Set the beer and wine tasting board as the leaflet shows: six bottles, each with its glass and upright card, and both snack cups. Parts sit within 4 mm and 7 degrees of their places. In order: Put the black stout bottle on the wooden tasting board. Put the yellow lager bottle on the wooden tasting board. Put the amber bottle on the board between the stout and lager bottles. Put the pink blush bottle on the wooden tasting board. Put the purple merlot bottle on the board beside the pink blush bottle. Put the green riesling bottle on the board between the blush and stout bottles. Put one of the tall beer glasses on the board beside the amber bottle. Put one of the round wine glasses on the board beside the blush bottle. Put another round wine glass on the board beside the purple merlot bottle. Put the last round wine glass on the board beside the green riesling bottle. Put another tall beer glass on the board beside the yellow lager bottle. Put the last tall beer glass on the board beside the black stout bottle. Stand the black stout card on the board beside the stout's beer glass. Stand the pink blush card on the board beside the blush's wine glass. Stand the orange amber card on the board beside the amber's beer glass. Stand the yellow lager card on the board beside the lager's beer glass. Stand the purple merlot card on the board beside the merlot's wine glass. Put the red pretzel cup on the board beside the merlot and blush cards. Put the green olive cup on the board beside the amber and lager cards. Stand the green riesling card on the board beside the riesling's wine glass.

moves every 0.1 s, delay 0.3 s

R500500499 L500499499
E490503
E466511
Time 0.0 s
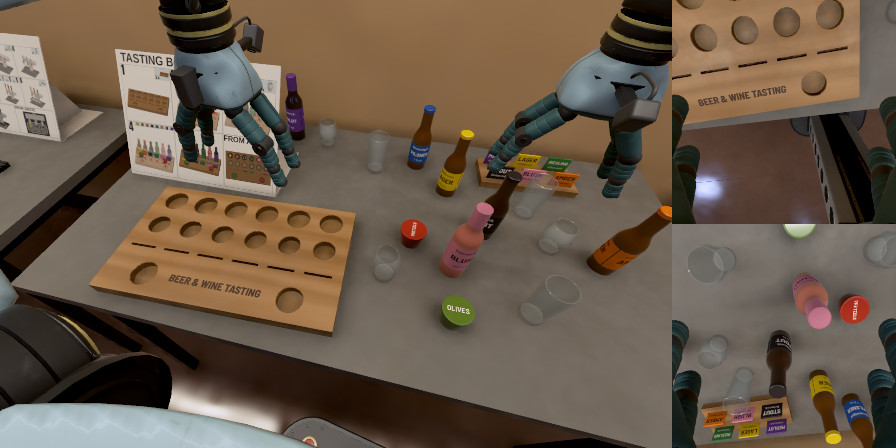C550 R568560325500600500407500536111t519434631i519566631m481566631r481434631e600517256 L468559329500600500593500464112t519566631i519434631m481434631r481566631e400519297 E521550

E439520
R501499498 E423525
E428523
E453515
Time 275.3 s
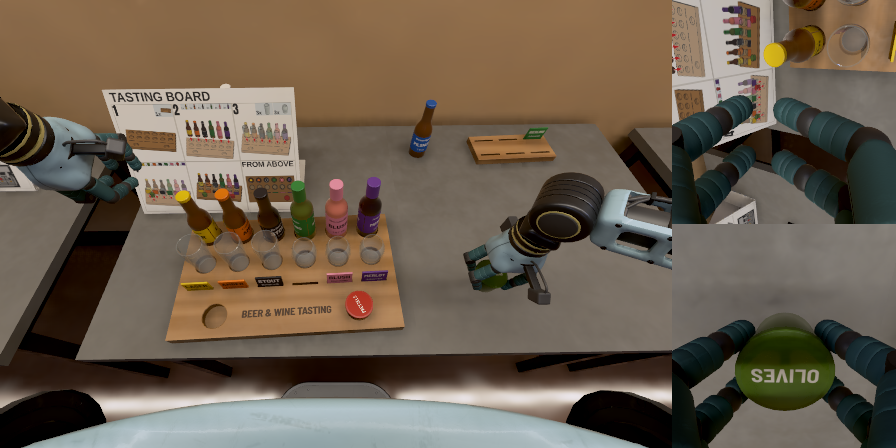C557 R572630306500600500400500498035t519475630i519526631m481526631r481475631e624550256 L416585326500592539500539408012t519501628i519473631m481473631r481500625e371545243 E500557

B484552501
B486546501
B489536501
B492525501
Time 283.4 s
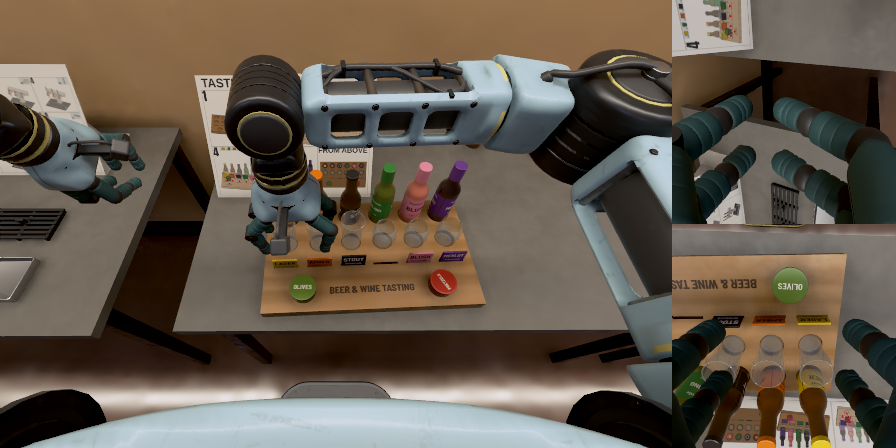C557 R485595308501600500400501496070t519457631i519543631m481543631r481457631e564543308 L418585326501592539500539408012t519501628i519473631m481473631r481500625e375546246 E500557

B527454500
B529450500
B531446500
B533443500
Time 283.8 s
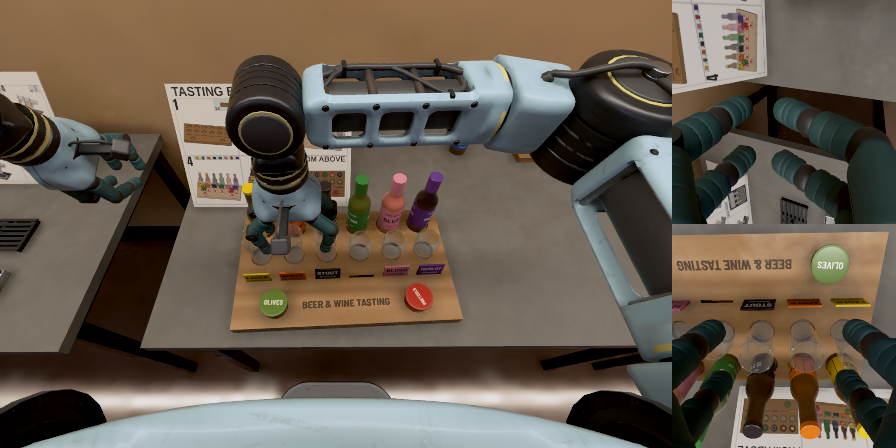C557 R485595308501600500400501496070t519457631i519543631m481543631r481457631e561543307 L418585326500592539500539408012t519501628i519473631m481473631r481500625e373546244 E500557

B535440500
B536439500
B536438500
B536439500
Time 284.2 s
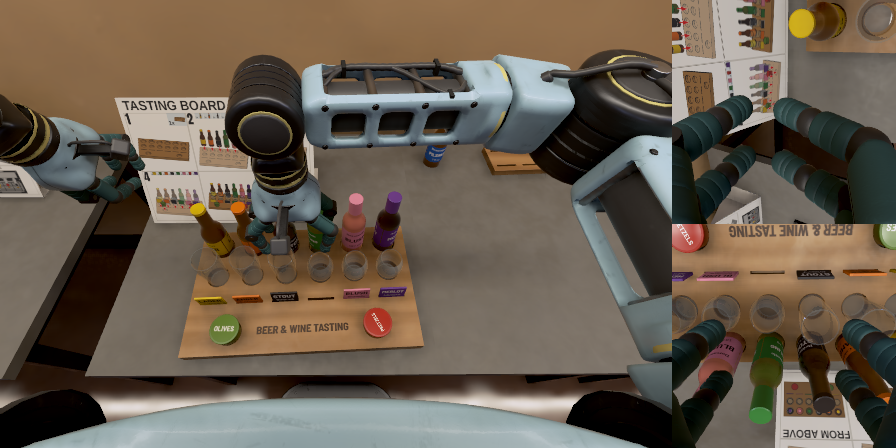C557 R484595308501600500400501496070t519457631i519543631m481543631r481457631e561543307 L418585326500592539500539408012t519501628i519473631m481473631r481500625e373546244 E500557

B535440500
B534441500
B533443500
B532446500
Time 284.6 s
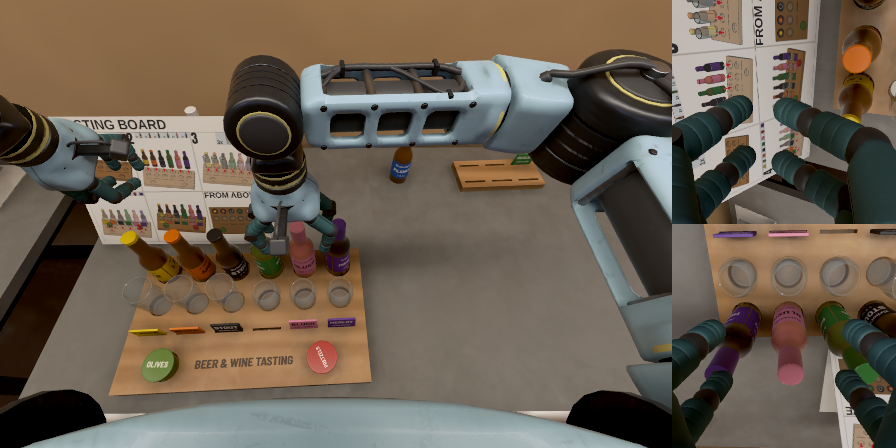C557 R484596308501600500400501496070t519457631i519543631m481543631r481457631e560543306 L417585326500592539500539408012t519501628i519473631m481473631r481500625e372546243 E500557

B529450500
B526455500
B523460500
B520466500
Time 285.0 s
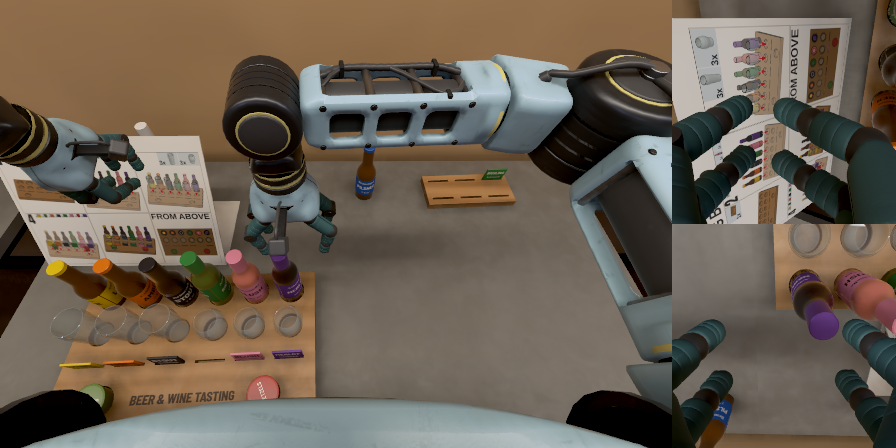C557 R484595307501600500400501496070t519457631i519543631m481543631r481457631e563543308 L417585326500592539500539408012t519501628i519473631m481473631r481500625e375546245 E500557

B517472500
B513478500
B509485500
B505492500
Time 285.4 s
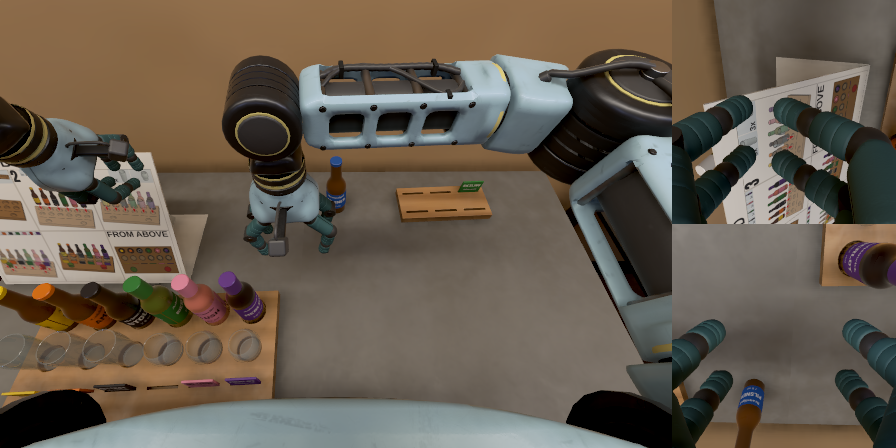C557 R484595307501600500400501496070t519457631i519543631m481543631r481457631e560543306 L417585326500592539500539408012t519501628i519473631m481473631r481500625e372545243 E500557

hold
hold
hold
hold
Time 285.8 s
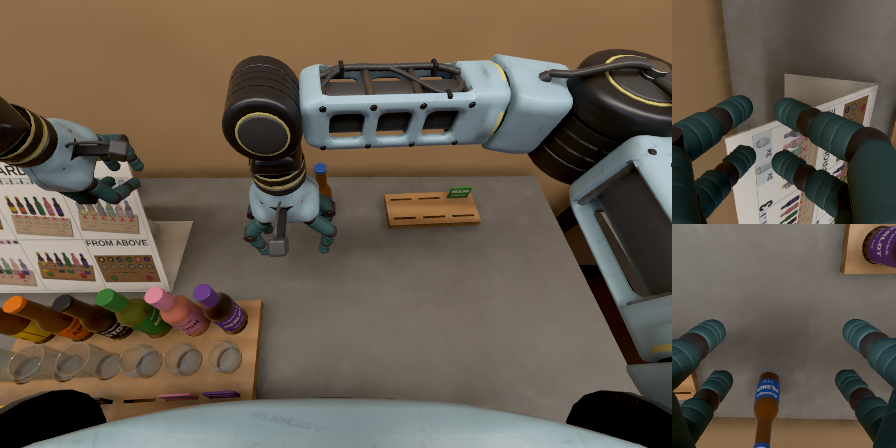C557 R484595307501600500400500496070t519457631i519543631m481543631r481457631e560543306 L417585326500592539500539408012t519501628i519473631m481473631r481500625e372545243 E500557

hold
hold
hold
hold
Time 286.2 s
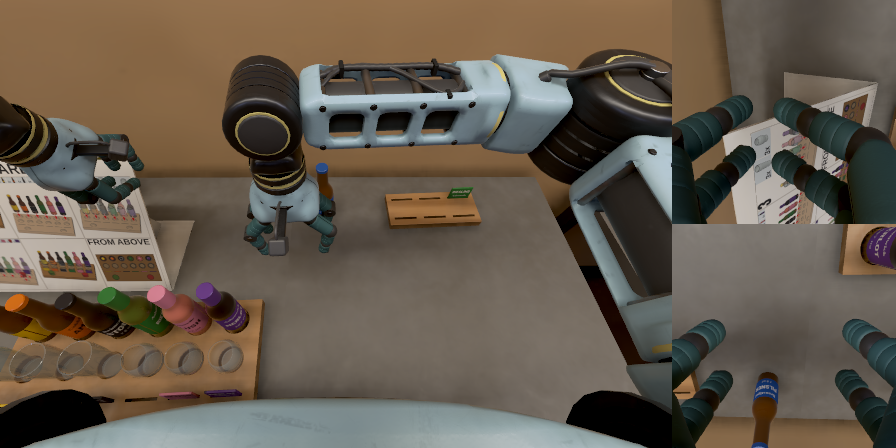C557 R484595308501600500400501496070t519457631i519543631m481543631r481457631e561543307 L417585326501592539500539408012t519501628i519473631m481473631r481500625e373546244 E500557

R509503504500504501500t500505500i500496500m500495500r500505500
R520508510500508502500t500512500i500488500m500488500r500512500
R533514518500514504500m500488500
R543518524501518505500t500512500i500488500m500488500r500512500
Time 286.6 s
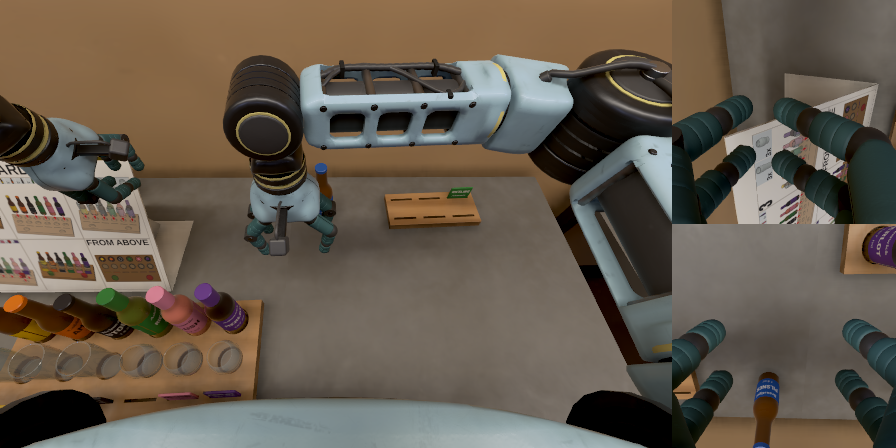C557 R484596307501600500400501496070t519457631i519543631m481543631r481457631e560543306 L417585326500592539500539408012t519501628i519473631m481473631r481500625e372546243 E500557

R548520527501521505500t500512500i500488500m500488500r500512500
R550521528501522505500t500512500i500488500m500488500r500512500
R549521528501522505500t500506500i500488500m500489500r500511500
R549522528502522505500t500505500i500494500m500495500r500506500e545509481
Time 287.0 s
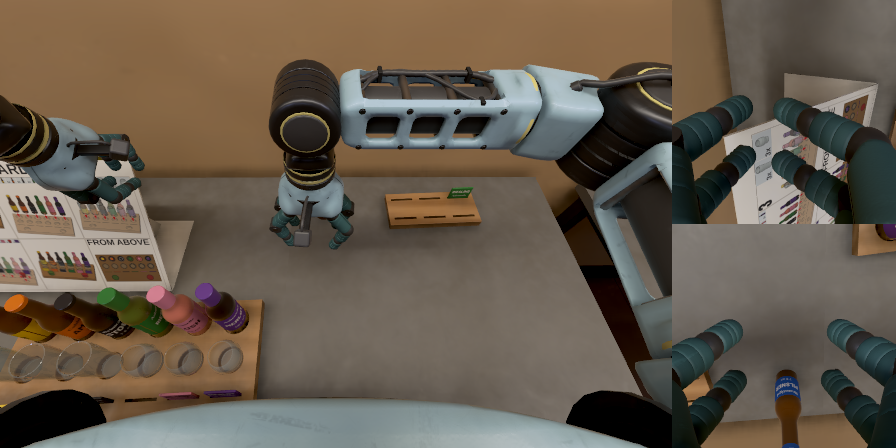C557 R493599313497600500400497509048t519469631i519533631m481532631r481468631e571546306 L418585326501592539500539408012t519501628i519473631m481473631r481500625e373546244 E500557

R550522528503522505500t500502499i500498499r500502499
R550522528503522505500t500507499i500493498m500493498r500507498
R550521528503522505500t500501500i500499500m500499500r500501500
R550521528503522504500t500504499i500493498m500493498r500507498
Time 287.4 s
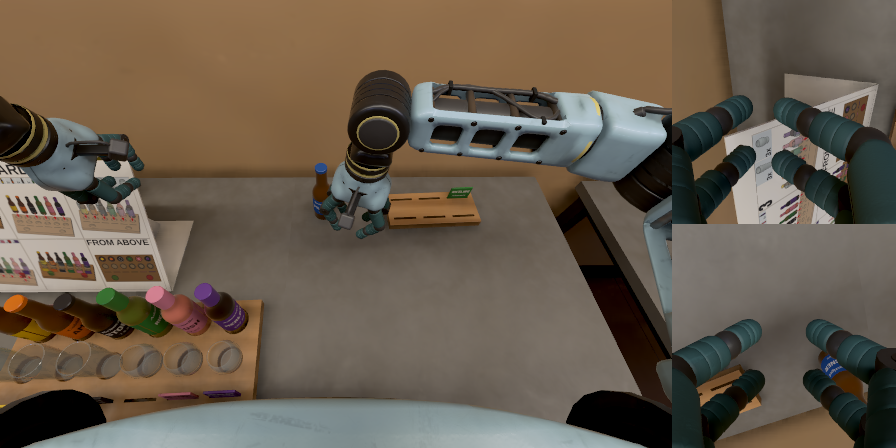C557 R509607323491600503406490534025t519479631i519520631m481520631r481480631e588550300 L417585326501592539500539408012t519501628i519473631m481473631r481500625e372545243 E500557

R550521528504523504500t500498501i500501501m500501501r500499501
R550521528504523504500
R550521528505522503500
R550522528505522503500e517506482
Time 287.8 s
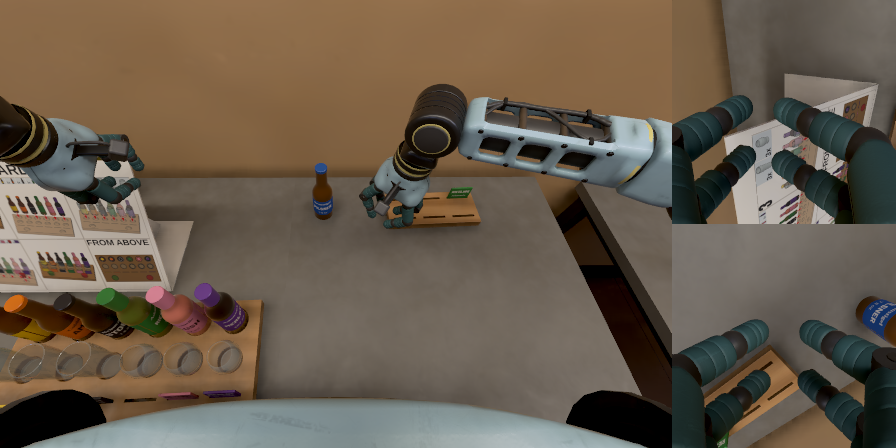C557 R525614333486599509419483556017t519483631i519517630m481517631r481483630e600554292 L417585326500592539500539408012t519501628i519473631m481473631r481500625e372545243 E500557

R549522528505522503500m500501500e514505484
R549521528505522503500e512504486
R549521528506522503500
R549521528506522502500
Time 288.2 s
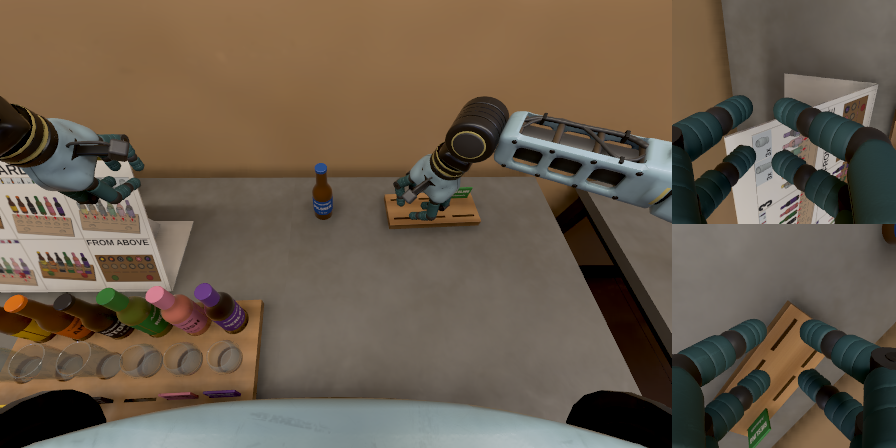C557 R541622343485597517437477575019t519482631i519518631m481517631r481483631e608556285 L417585326500592539500539408012t519501628i519473631m481473631r481500625e372546243 E500557

R549522528506523502500
R548521528506523501500
R547522528506522501500
R545522526506521501500
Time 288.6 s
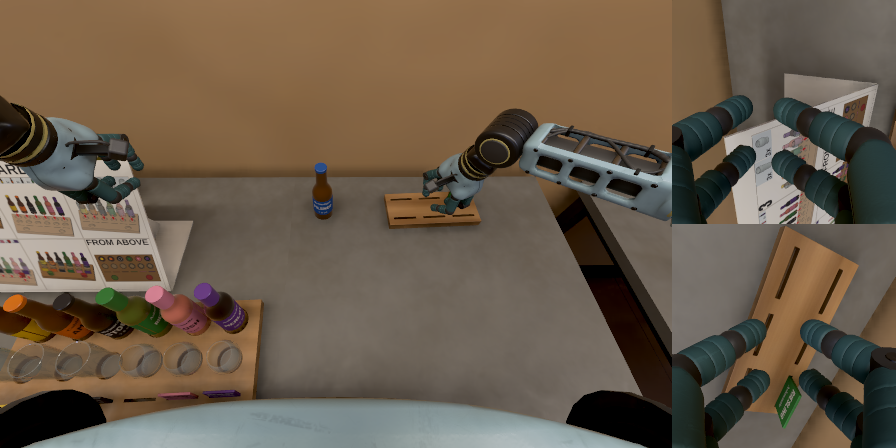C557 R558629354487596526459471587020t519482632i519518631m481518631r481482631e612558281 L417585326500592539500539408012t519501628i519473631m481473631r481500625e372546243 E500557

R537521522506518500500
R527519516505514500500
R515513509
hold
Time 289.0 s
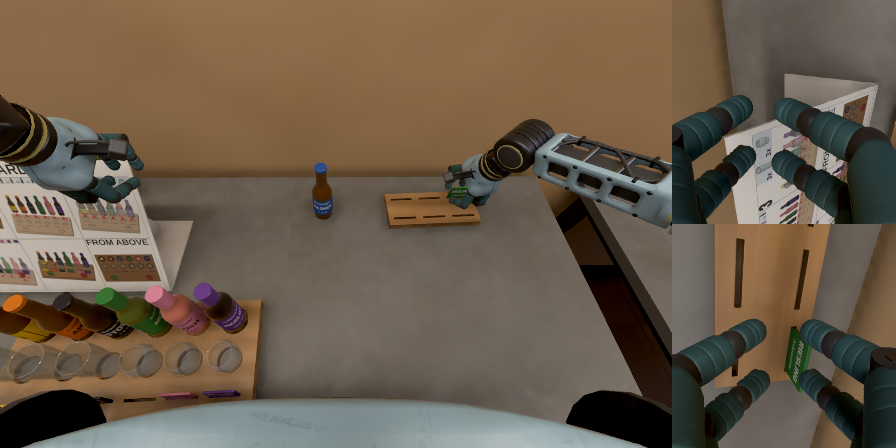C557 R572636362492594534481466592020t519482632i519518631m481518631r481482631e612561280 L417585326500592539500539408012t519501628i519473631m481473631r481500625e372546243 E500557

hold
hold
hold
hold
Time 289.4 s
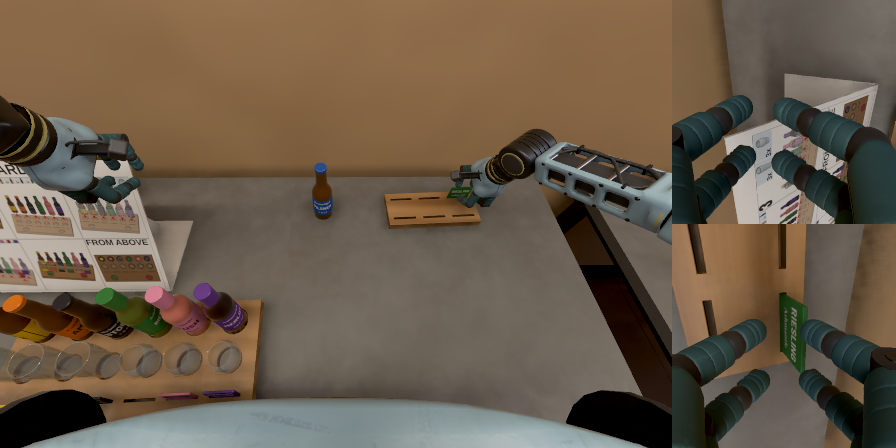C557 R581642368497592539494461592020t519482632i519518631m481518631r481482631e611564280 L417585326500592539500539408012t519501628i519473631m481473631r481500625e372546243 E500557

hold
hold
R499499499
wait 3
Rt500508500i500505500m500505500r500504501
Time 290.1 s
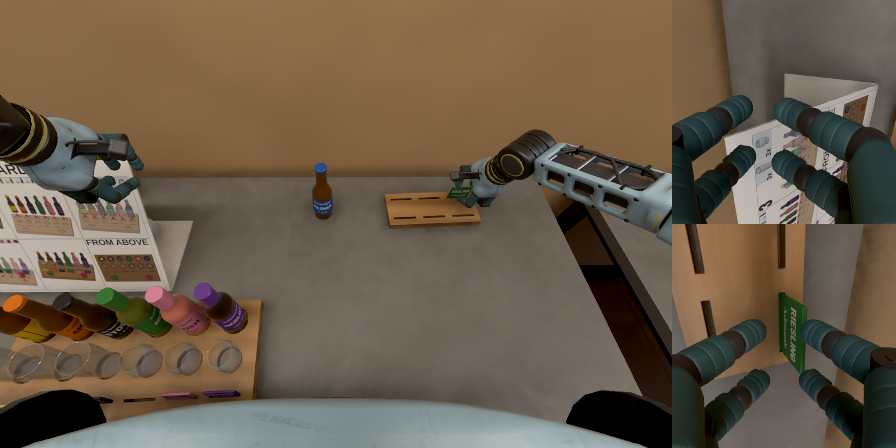C557 R581642368498592539495461592020t519482632i519518631m481518631r481482631e611564280 L417585326500592539500539408012t519501628i519473631m481473631r481500625e372546243 E500557

Rt500510498r500509497
Rt500511498i500505500m500505500
Rt500511497i500505500m500505500r500509497
Ri500505500m500505500r500508497
Rr500507498
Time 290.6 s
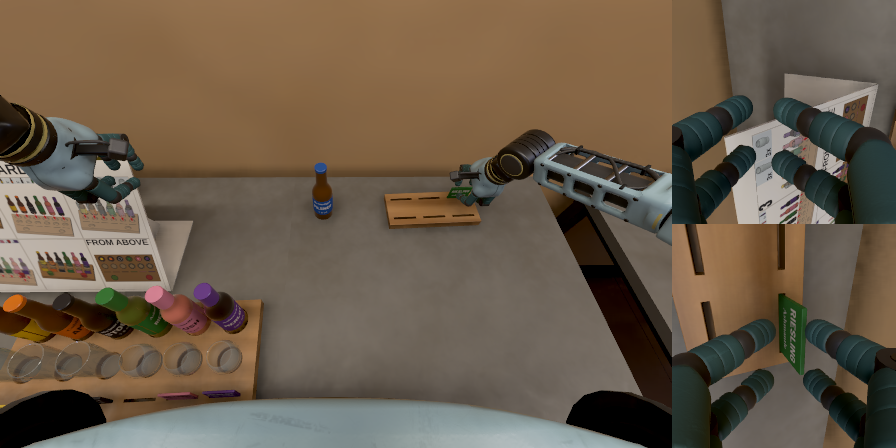C557 R581642368498592539495461592016t519489631i519521631m481522631r481487631e611564280 L417585326500592539500539408012t519501628i519473631m481473631r481500625e372546243 E500557

Rr500507497
hold
hold
hold
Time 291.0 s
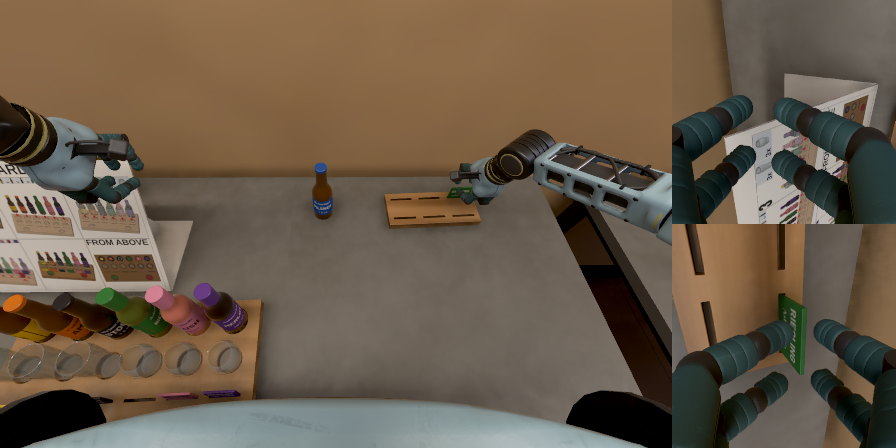C557 R581642368498592539495461592012t519498628i519526631m481526631r481496627e611564280 L417585326500592539500539408012t519501628i519473631m481473631r481500625e372546243 E500557

Rr500501500
Rr500501500
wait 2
R500509504500501500500
R500517508e488505512
R499520509e486507513
R499516507
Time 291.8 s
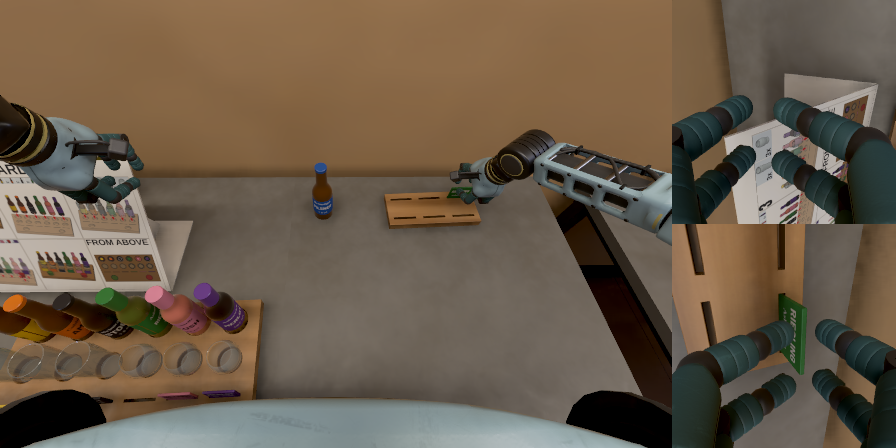C557 R581642368498592539495461592012t519498628i519527631m481527631r481500626e611564280 L417585326500592539500539408012t519501628i519473631m481473631r481500625e372546243 E500557

R499510504
hold
hold
hold
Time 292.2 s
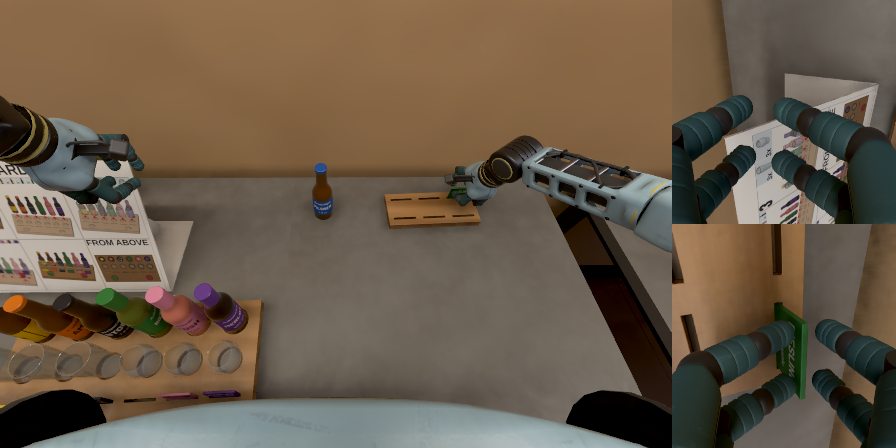C557 R581648371498592539496461592012t519498628i519527631m481527631r481500626e607566283 L417585326500592539500539408012t519501628i519473631m481473631r481500625e372546243 E500557

hold
Ri500493500m500493500
Ri500492502m500492502
hold
Ri500491501m500491501
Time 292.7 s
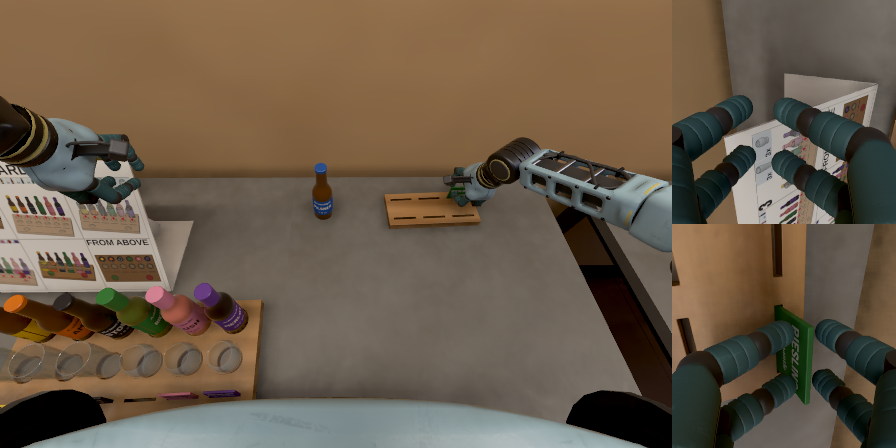C557 R581649372498592539495461592012t519498628i519527631m481527631r481500626e606567284 L417585326500592539500539408012t519501628i519473631m481473631r481500625e372546243 E500557

Ri500489499m500489499
Ri500489498m500489498
Rt499500499i500488497m500487497
Rt499502499i500486496m500486496r500502499
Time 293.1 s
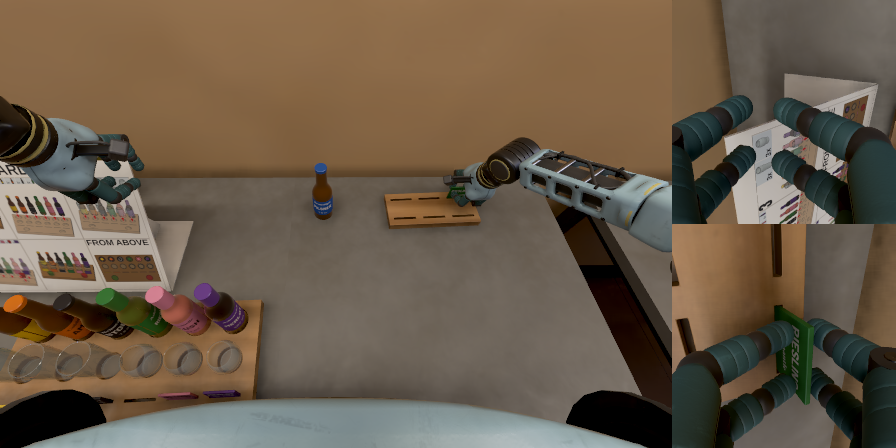C557 R581649372498592539495461592005t519498628i519520633m481520633r481500626e606567284 L417585326500592539500539408012t519501628i519473631m481473631r481500625e372546243 E500557

Rt499503497i500485494m500486495r500503498
Rt499506497i500484493r500506497
Rt499508496i500484493r500508496
Rt500510495r500511494
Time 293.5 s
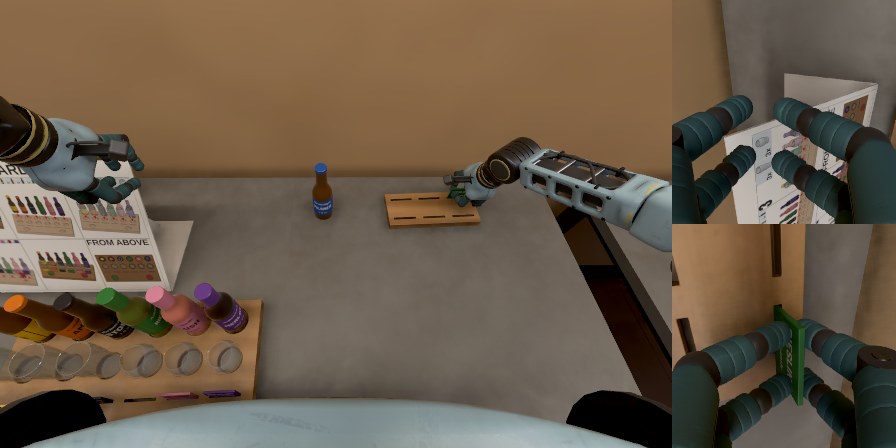C557 R581649372498592539495461592000t519497629i519513633m481513633r481498626e606566284 L417585326500592539500539408012t519501628i519473631m481473631r481500625e372546243 E500557

hold
hold
R501491499
R501481499
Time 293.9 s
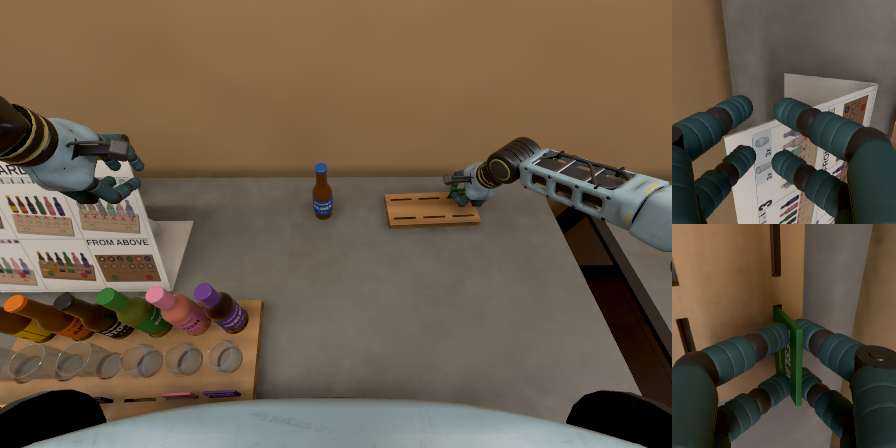C557 R581649372498592539495461592000t518496628i519511632m481512633r481498626e606566284 L417585326500592539500539408012t519501628i519473631m481473631r481500625e372546243 E500557

R500472499
R500471499
R500479499
hold
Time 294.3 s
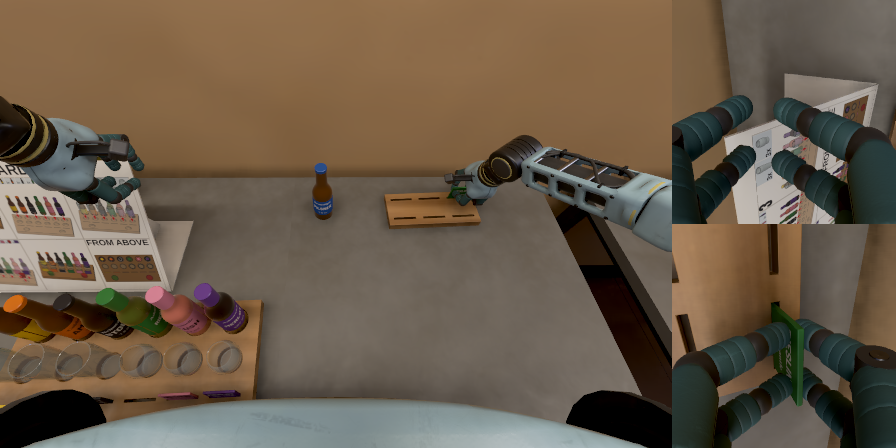C557 R581648372498592539495461592000t518497628i519511632m481512633r481498626e607565284 L417585326500592539500539408012t519501628i519473631m481473631r481500625e372546243 E500557

hold
hold
R500499499
hold
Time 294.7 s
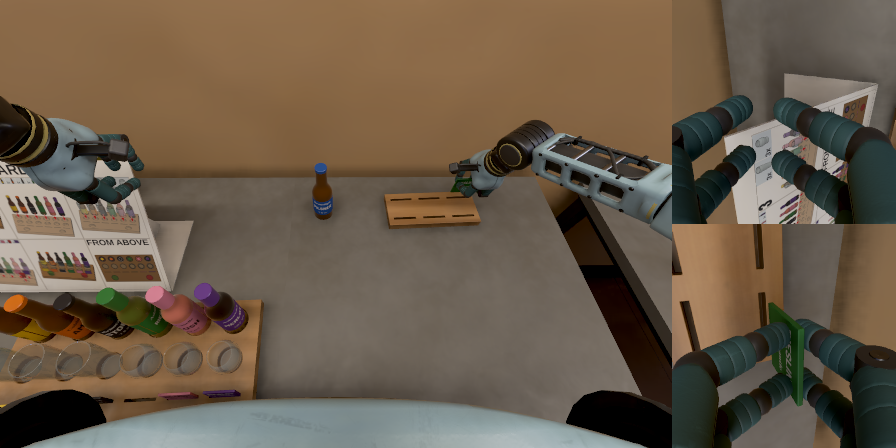C557 R581639372498592539495461592000t518497628i519511632m481512633r481498626e609563283 L417585326500592539500539408012t519501628i519473631m481473631r481500625e372546243 E500557

B499502500
B496508500
B491516500
B485524499
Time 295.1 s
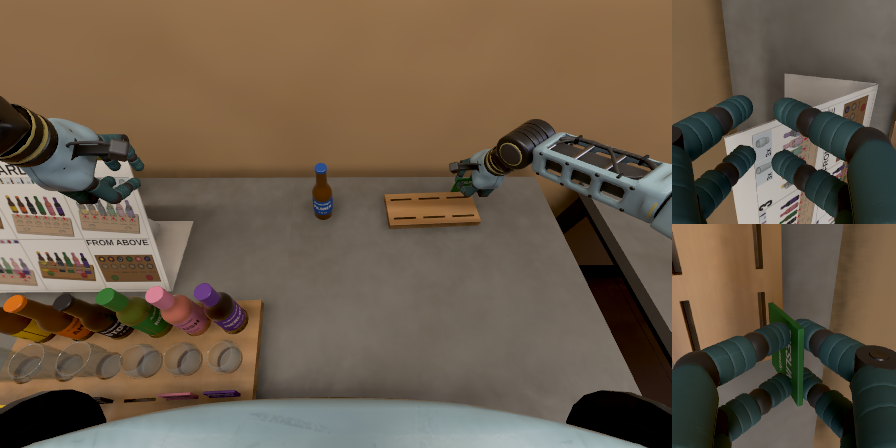C557 R581639371498592539495461592000t518497628i519511632m481512633r481498626e609563283 L417585326500592539500539408012t519501628i519473631m481473631r481500625e372546243 E500557

B481532499
B477540499
B473546499
B470551499
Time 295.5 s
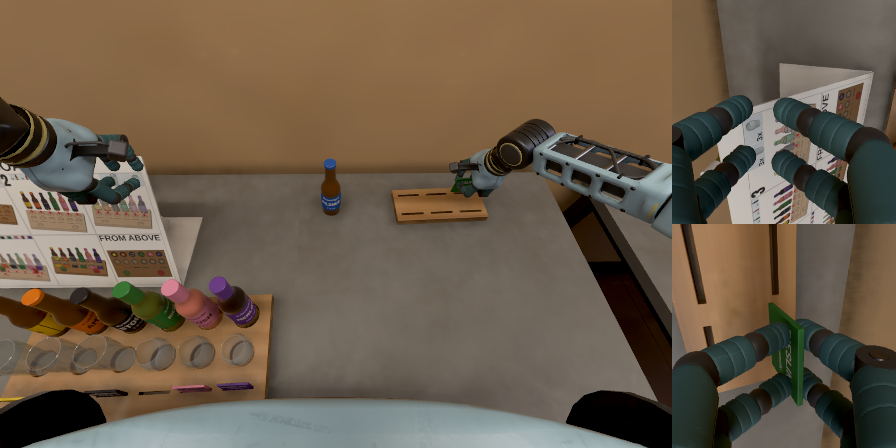C557 R580640371498592539496461592000t518497628i519511632m481512633r481498626e608562281 L417585325500592539500539408012t519501628i519473631m481473631r481500625e371545242 E500557

B468554499
B467557499
B466559499
B466559498
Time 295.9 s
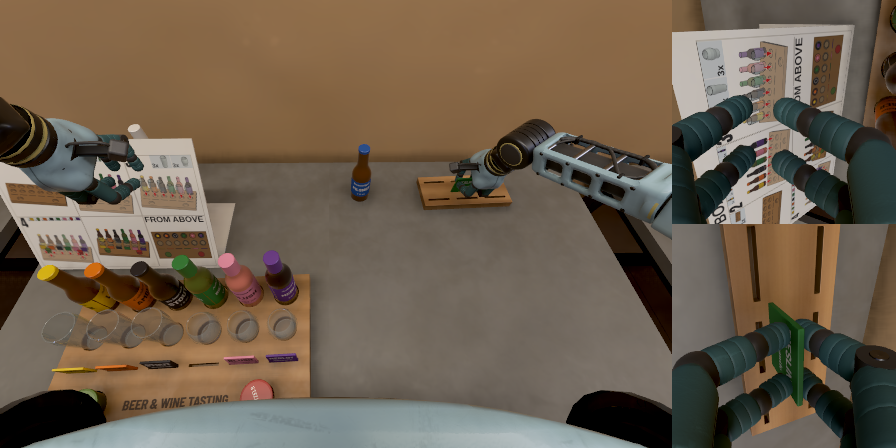C557 R581639371498592539495461592000t518497628i519511632m481512633r481498626e612563284 L417585326500592539500539408012t519501628i519473631m481473631r481500625e375545244 E500557

B466558498
B467556499
B469553499
B472548499
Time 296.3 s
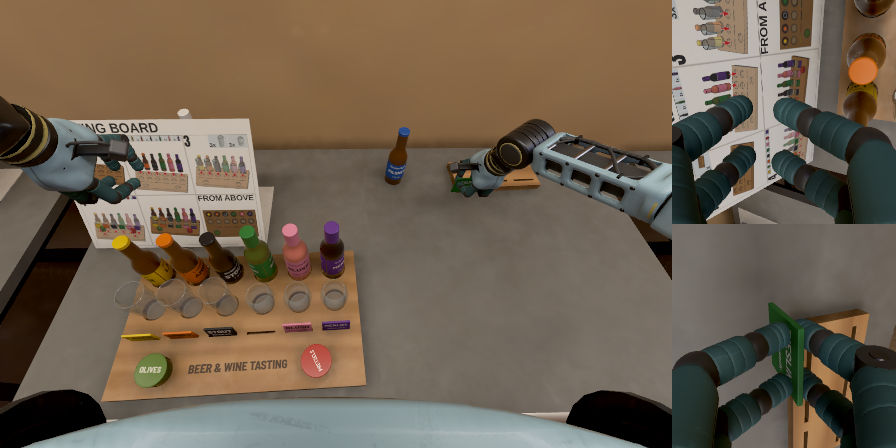C557 R581639372498592539495461592000t518497628i519511632m481512633r481498626e612563285 L417585326500592539500539408012t519501628i519473631m481473631r481500625e375545245 E500557

B476542499
B480535499
B484528499
B488520500
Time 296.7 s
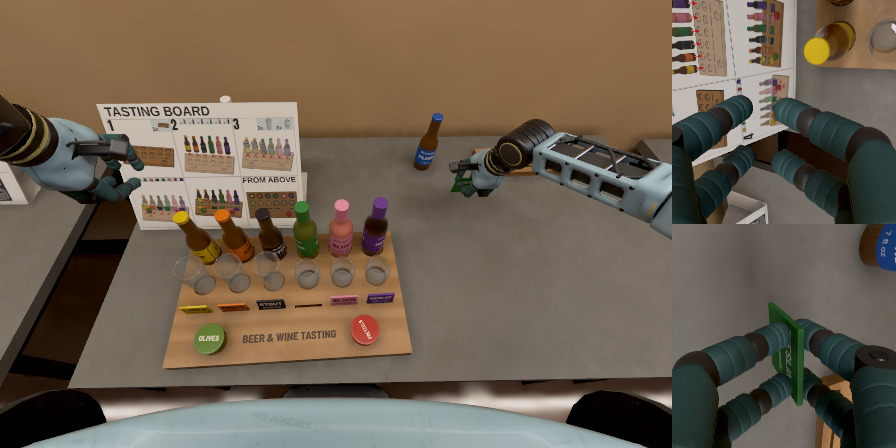C557 R581639372498592539495461592000t518497628i519511632m481512633r481498626e610563283 L417585326501592539500539408012t519501628i519473631m481473631r481500625e373546244 E500557

B493511500
hold
hold
hold
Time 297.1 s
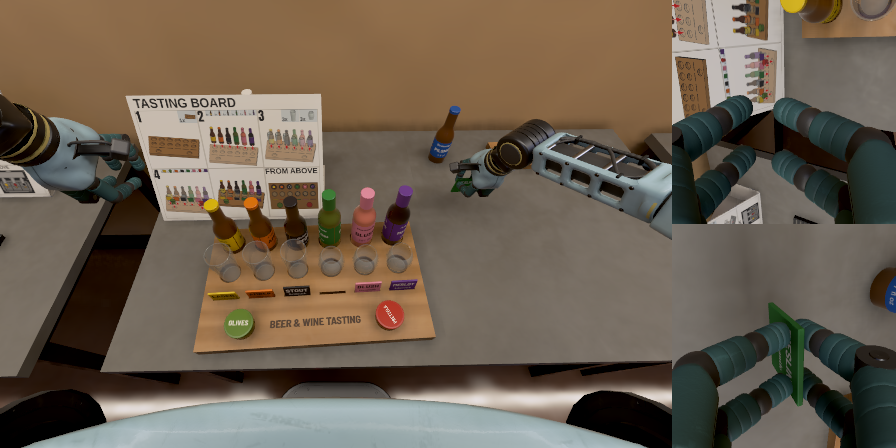C557 R581639372498592539495461592000t518497628i519511632m481512633r481498626e610563283 L418585326501592539500539408012t519501628i519473631m481473631r481500625e374546245 E500557

hold
hold
R494491488
R490486478500500501500
